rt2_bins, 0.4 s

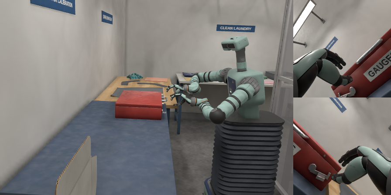R 548 -164 100, 76 0 -65, 65 0 76, 33, tips 13 17 105, 18 62 105, 3 62 105. L 535 89 94, 89 1 -46, -46 -1 -89, 30, tips 13 -18 104, 18 -60 105, 3 -60 105. Base. Camera 696 1849 528, 1 -97 -23, -100 -2 4

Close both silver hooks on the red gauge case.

0 129 131 113 127 79 121 152 128 128 128 128 128 128 128 128 128 133 157 116 128 98 131 157 128 128 128 128 127 128 128 127 128 128 128 128
